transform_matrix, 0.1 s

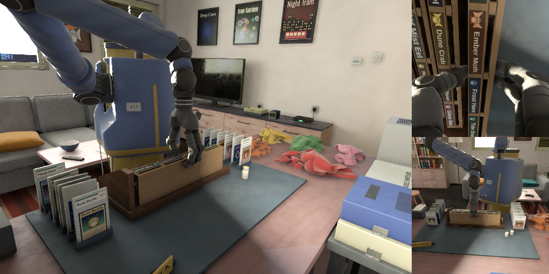R 601 43 126, 2 0 -100, 91 41 2, 37, tips 0 -29 176, 15 31 178, -15 31 177. Base. Camera 1341 -219 436, -87 40 -28, 41 91 4
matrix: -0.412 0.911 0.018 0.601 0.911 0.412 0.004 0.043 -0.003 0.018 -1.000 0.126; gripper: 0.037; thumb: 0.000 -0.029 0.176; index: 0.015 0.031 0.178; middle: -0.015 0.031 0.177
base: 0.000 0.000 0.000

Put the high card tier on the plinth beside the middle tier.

matrix: -0.412 0.911 0.017 0.601 0.911 0.412 0.004 0.042 -0.004 0.017 -1.000 0.125; gripper: 0.025; thumb: 0.000 -0.030 0.175; index: 0.015 0.032 0.178; middle: -0.015 0.032 0.177
